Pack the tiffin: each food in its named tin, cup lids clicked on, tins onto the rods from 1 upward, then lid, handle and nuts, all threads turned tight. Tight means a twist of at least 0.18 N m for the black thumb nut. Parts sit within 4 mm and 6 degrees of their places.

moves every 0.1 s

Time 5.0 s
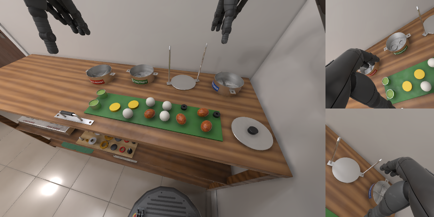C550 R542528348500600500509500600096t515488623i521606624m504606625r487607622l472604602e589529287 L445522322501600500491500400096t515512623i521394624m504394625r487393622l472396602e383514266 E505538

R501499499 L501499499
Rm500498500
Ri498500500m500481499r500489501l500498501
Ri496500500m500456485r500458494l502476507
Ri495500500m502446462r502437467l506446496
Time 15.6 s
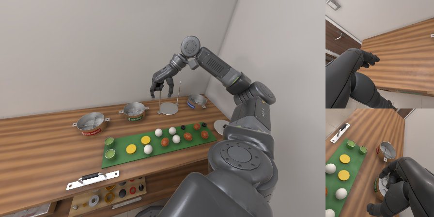C540 R503574356500600500402500480040t515509624i515584625m506544575r490540566l479539560e589555332 L378529258500600501572500430096t515512623i521394624m504394625r487393622l472396602e380536187 E454538

R553538504500478500500
R552538504500479500500e524487474
R552538504500481500500
R552538504500482500500
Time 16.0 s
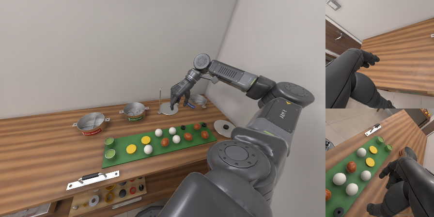C540 R526591359499600500413499451040t515509624i515584625m506544575r490540566l479539560e600549320 L378529258500600501572500430096t515512623i521394624m504394625r487393622l472396602e380536187 E454538

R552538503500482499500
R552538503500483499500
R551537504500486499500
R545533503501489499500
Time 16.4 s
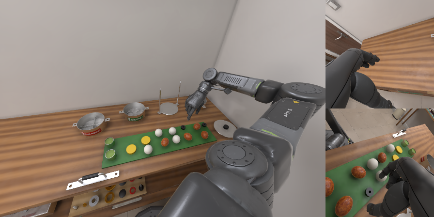C540 R549608360500600499426499432040t515509624i515584625m506544575r490540566l479539560e603546316 L378529258500600501572500430096t515512623i521394624m504394625r487393622l472396602e380536187 E454538

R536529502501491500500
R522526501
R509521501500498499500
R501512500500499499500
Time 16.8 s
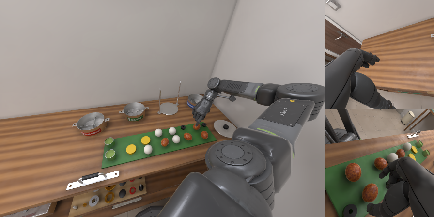C540 R560619361500600500432499427040t515509624i515584625m506544575r490540566l479539560e603546316 L378529258500600501572501430096t515512623i521394624m504394625r487393622l472396602e379536187 E454538

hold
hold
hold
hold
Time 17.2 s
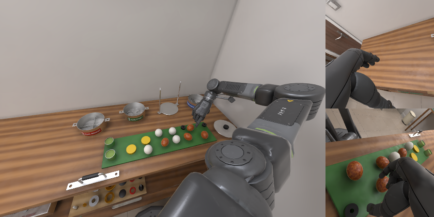C540 R560620361500600500432500426040t515509624i515584625m506544575r490540566l479539560e603547317 L378529258500600501572500430096t515512623i521394624m504394625r487393622l472396602e380536187 E454538

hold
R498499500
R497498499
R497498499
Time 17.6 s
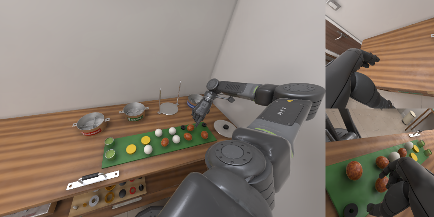C540 R560620361500600500432500426040t515509624i515584625m506544575r490540566l479539560e603547317 L378529258500600501572500430096t515512623i521394624m504394625r487393622l472396602e380536187 E454538

hold
hold
R490495498500502500500
R481491495500504500500
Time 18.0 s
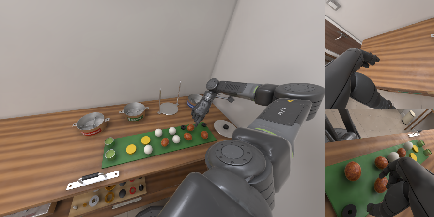C540 R558620361500600500431500427040t515509624i515584625m506544575r490540566l479539560e603547317 L378529258500600501572500430096t515512623i521394624m504394625r487393622l472396602e380536187 E454538

R478489494500505500500
R478490494501506500500
R483495496501505500500
R489500497500504500500
